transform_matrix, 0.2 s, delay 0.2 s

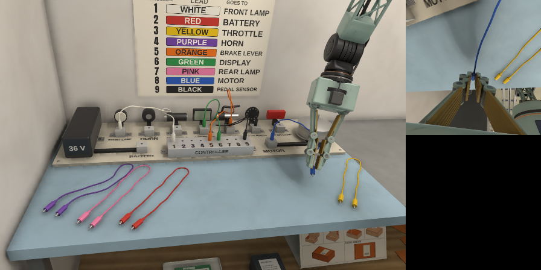R 539 296 941, -41 25 -88, -37 -93 -9, 11. Base. Camera -120 771 1414, 86 -17 -49, -16 -99 6
matrix: 0.837 -0.366 -0.407 0.539 -0.285 -0.926 0.246 0.296 -0.467 -0.089 -0.880 0.941; gripper: 0.011
base: 0.000 0.000 0.000

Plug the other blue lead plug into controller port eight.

matrix: 0.948 -0.279 -0.153 0.561 -0.245 -0.946 0.212 0.332 -0.204 -0.164 -0.965 0.981; gripper: 0.006
